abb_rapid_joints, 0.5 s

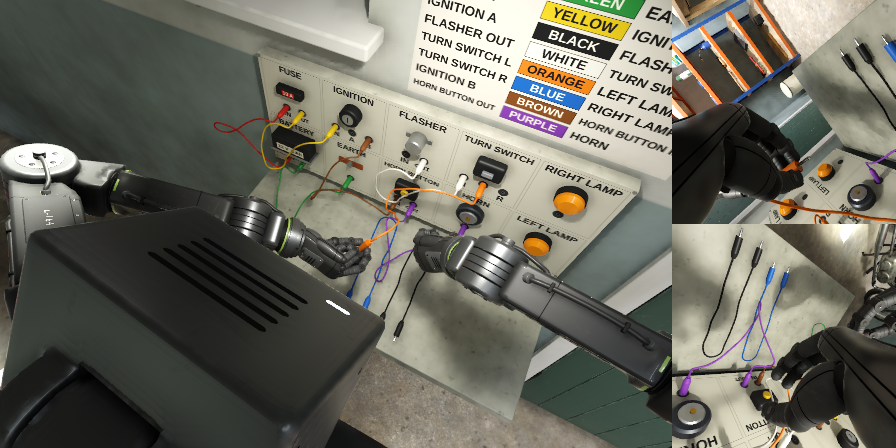R joints 87 46 -97 124 55 -50 -62, 500 -55 224, 87 9 -49, -40 70 -59, 21, tips 13 23 105, 20 56 106, 5 56 105, -8 34 55, -18 33 50. L joints 70 66 -97 134 51 -12 -75, 424 65 211, 84 -46 -30, 54 80 26, 7, tips 13 -29 105, 20 -48 105, 5 -49 105, -8 -36 47, -18 -35 43. Torso joints 768. Base. Camera 81 -81 868, 47 27 -84, 48 -88 -1
T_ROB_R: MoveAbsJ [86.8,45.6,-96.8,124.5,55.1,-49.8,-61.8], vmax, fine, tool0;
T_ROB_R: g_MoveTo 21.1;
T_ROB_R: Set_thumb [12.7,22.6,104.7];
T_ROB_R: Set_index [20.1,56.1,105.5];
T_ROB_R: Set_middle [5.3,56.4,105.1];
T_ROB_R: Set_ring [-8.4,33.6,55.5];
T_ROB_R: Set_little [-18.0,32.9,50.1];
T_ROB_L: MoveAbsJ [70.3,65.6,-96.9,134.1,50.5,-12.2,-75.0], vmax, fine, tool0;
T_ROB_L: g_MoveTo 6.6;
T_ROB_L: Set_thumb [12.9,-29.1,104.9];
T_ROB_L: Set_index [20.0,-47.8,105.2];
T_ROB_L: Set_middle [5.4,-48.8,105.1];
T_ROB_L: Set_ring [-8.4,-36.2,46.9];
T_ROB_L: Set_little [-18.2,-34.7,42.6];
Set_torso [767.7];
Set_base [0.0,0.0,0.0];

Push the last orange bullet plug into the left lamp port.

T_ROB_R: MoveAbsJ [82.0,46.9,-89.9,119.0,88.1,-40.9,-57.5], vmax, fine, tool0;
T_ROB_R: g_MoveTo 21.6;
T_ROB_R: Set_middle [5.3,57.0,105.3];
T_ROB_R: Set_ring [-8.4,33.3,56.0];
T_ROB_R: Set_little [-17.6,32.8,49.7];
T_ROB_L: MoveAbsJ [80.1,62.8,-109.8,130.9,60.5,-8.8,-84.4], vmax, fine, tool0;
T_ROB_L: g_MoveTo 0.0;
T_ROB_L: Set_thumb [13.8,-44.0,99.9];
T_ROB_L: Set_index [17.9,-39.0,101.6];
T_ROB_L: Set_middle [4.9,-42.1,102.2];
T_ROB_L: Set_ring [-8.5,-36.4,46.8];
T_ROB_L: Set_little [-17.9,-34.7,42.5];
Set_torso [769.6];
